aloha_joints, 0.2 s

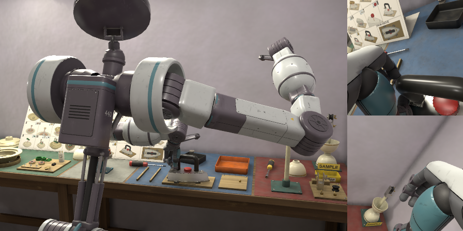R joints 69 62 -18 105 35 -85 40, 763 -561 484, 33 -17 -93, 83 -41 37, 46, tips 22 25 153, 34 91 155, 9 91 154. L joints 77 22 -83 108 28 -115 119, 619 -8 63, 0 1 -100, -72 -70 0, 0, tips 24 -44 134, 27 -71 136, 9 -54 93. Torso joints 506. Base. Camera -988 -625 677, 92 35 -20, 36 -93 0
[1.341, 0.389, -1.440, 1.889, 0.485, -2.007, 2.072, 0.00, 0.024, -0.044, 0.134, 0.027, -0.071, 0.136, 0.009, -0.054, 0.093, 1.197, 1.076, -0.312, 1.827, 0.602, -1.475, 0.693, 0.39, 0.022, 0.025, 0.153, 0.034, 0.091, 0.155, 0.009, 0.091, 0.154, 0.506, 0.000, 0.000, 0.000]

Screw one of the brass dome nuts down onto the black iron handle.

[1.375, 0.444, -1.487, 1.942, 0.467, -1.873, 1.928, 0.00, 0.026, -0.054, 0.128, 0.029, -0.061, 0.130, 0.009, -0.054, 0.091, 1.199, 1.076, -0.313, 1.829, 0.601, -1.477, 0.694, 0.39, 0.022, 0.025, 0.153, 0.034, 0.091, 0.154, 0.009, 0.091, 0.154, 0.506, 0.000, 0.000, 0.000]
